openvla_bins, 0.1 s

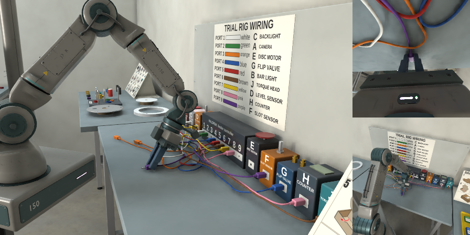R -76 147 957, -46 89 2, 39 22 -89, 15. Base. Camera 1237, 0 -97 -24

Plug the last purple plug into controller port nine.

128 121 126 128 128 128 0 128 128 128
